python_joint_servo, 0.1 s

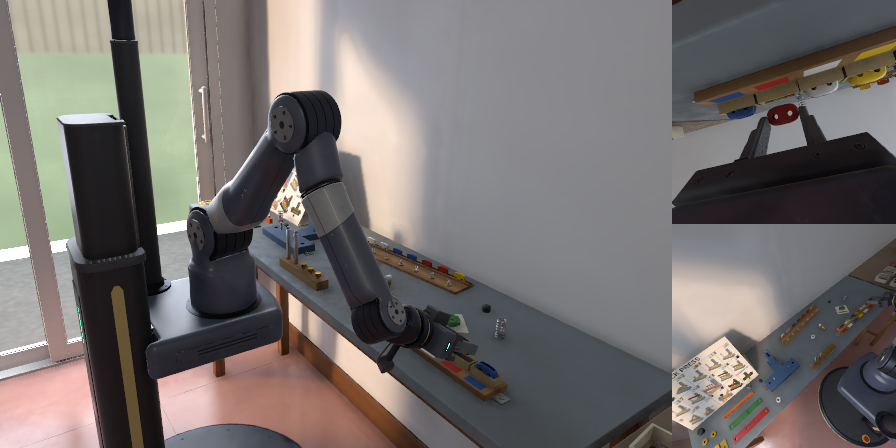R joints 77 51 93 82 60 41, 355 -425 62, 88 0 -48, 0 100 0, 43. Torso joints 413. Base. Camera -295 -988 570, 52 79 -32, 84 -54 2
arm.servo_j([1.342, 0.895, 1.625, 1.437, 1.045, 0.715])
arm.gripper.move(0.043)
torso.move(0.413)
base.move(0.000, 0.000, 0.000)

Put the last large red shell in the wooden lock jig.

arm.servo_j([1.342, 0.906, 1.625, 1.443, 1.043, 0.704])
arm.gripper.move(0.040)
